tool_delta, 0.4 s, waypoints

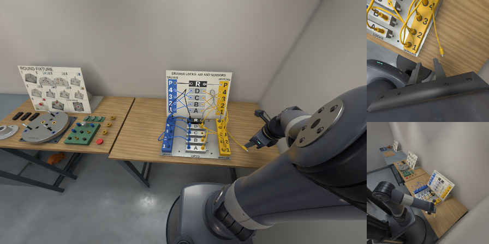R 312 520 294, -15 97 18, 78 0 63, 30. Base. Camera 662, 0 78 63, 100 0 0

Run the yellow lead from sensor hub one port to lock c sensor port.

R516543522499442501500 B500500500
